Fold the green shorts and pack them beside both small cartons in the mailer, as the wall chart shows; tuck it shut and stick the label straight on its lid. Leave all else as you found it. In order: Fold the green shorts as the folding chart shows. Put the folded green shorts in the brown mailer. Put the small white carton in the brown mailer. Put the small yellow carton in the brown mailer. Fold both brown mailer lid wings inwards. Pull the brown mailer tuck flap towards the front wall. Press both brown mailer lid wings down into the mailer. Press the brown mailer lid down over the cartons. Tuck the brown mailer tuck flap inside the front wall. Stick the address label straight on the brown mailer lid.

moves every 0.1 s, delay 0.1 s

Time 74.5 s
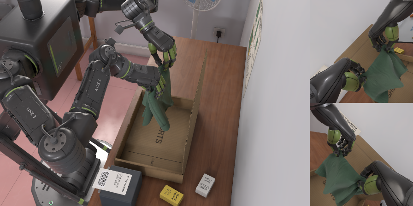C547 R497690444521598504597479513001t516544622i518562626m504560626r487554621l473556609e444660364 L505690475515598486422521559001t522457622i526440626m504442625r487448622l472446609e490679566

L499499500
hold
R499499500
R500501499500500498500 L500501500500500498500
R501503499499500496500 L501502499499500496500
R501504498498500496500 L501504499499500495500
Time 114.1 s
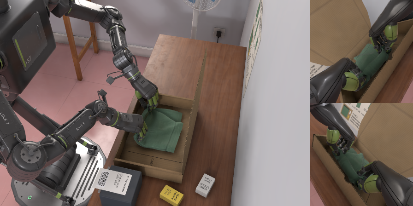C547 R482751447516599506598483513000t519548622i531558626m504556625r487550621l473552609e411690376 L490751479511599487421517560000t520454622i516439626m504444624r487449622l472446609e447705575

R501499500501500502500t499516492i490484494m500494497r500503500l500503500 L501499500t498484492i504519493m500505498r500497500l500498500
Rt497497500i491495497m500501499r500508500l498508500 L501499500500500501500t496501500i503508497m500499500r500492500l500493500
R500498499500500501500t497486503i493499499m500504500r500508500l500509500 L501499500500500502500t493513503i502499499m499495501r500490500
R500498499500500501500t498480503i495506499m500509500r500512500l500511500 Lt493517502i502495499m500491500r501492499l500491500
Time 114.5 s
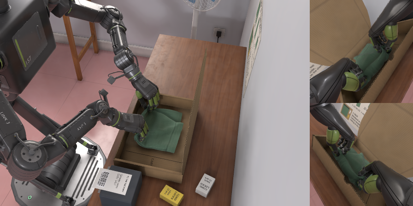C547 R482751447514599506598486513001t516542623i523559626m504558625r487557621l471559609e411689376 L491751479508599488421514560004t519460623i520441626m504441625r487442622l472441609e448704574

R500499499500500501500i497504499m500506500r500506500l501506500 L500498500t494513501i502495499m500494500r500495500
Rt499486500i498510499m500509500r500509500l500509500 Lt497514500i501492500m500493500r500492500l500491500
R499498501t500496500i500504500m500504500r500504500l500505500 L499498499500500501500t500505500i500495500
R499497501t500497499i500506500m500505500r500506500l500507500 L499497500t501503500i500495500m500496500r500494500l501494500
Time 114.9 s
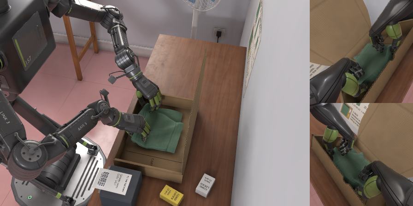C547 R482751446513599506598487513028t515524624i521567625m504568625r487567621l472569609e412689376 L491751479507599488421513560029t514477624i521432625m504432625r487433621l472431609e449704574

R499496501t500498500m500503500r500504500 L499496500t501501500m500497500r500496500l501496500
R498495501t500498500i500503500 L497495501i500498500
R496493500t500498500i500502500m500502500r500502500l500502500 L496493501i500498500m500498500r500498500l500498500
R496490500 L496491501
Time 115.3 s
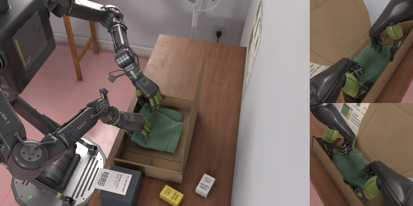C547 R482749447513599506598486513032t515523624i521571625m504571625r487571621l472573609e411688376 L490749479507599488421513560033t515477624i521429625m504429625r487429622l473427609e449703574

R496489501500500501500t500498500i500502500m500502500r500502500l500502500 L495490501t500502500i500498500m500498500r500498500l500498500
R495489501 L495489501
R496490501 L496489500
R496490501e501493498 L497489500l500499500
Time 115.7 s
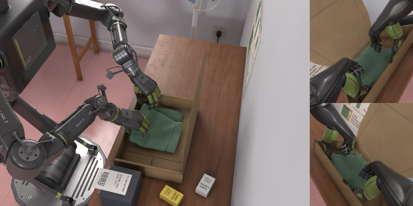C547 R480745447512599506598487513036t515521624i521572625m504573625r487573621l472575609e411686375 L489745479507599488421513560036t514479624i521427625m504428625r487427622l473425609e449702575

R496489501t500499500i500501500m500501500r500501500l500501500e501493498 L497489501i500499500m500499500r500499500l500499500
R497488501e501493498 L497488501
R497487501t500499500l500501500 L496487501t501501500m500499500l500499500
R496487500 L496486501
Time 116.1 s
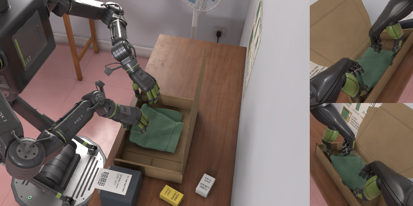C547 R479740447512599506598487513038t514521624i521573625m504573625r487574621l472576609e412683374 L487739479507599488421513560038t515479624i521427625m504426625r487426622l473424609e450700576

R496486501t501499500i500501500m500501500r500501500l500501500 L497486501t500502500i500499500m500499500r500499500l500499500
R497485501 L497485500t500501500
R497486500 L497486500
R498491500t500499500 L497491501e504494500
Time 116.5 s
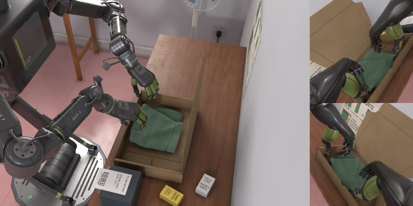C547 R478734448512599506598487513039t515520624i521574625m504574625r487575621l472576609e412680373 L486734480507599488421513560040t515481624i521426625m504426625r487425622l473424609e451698576

hold
hold
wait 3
R499499501
hold
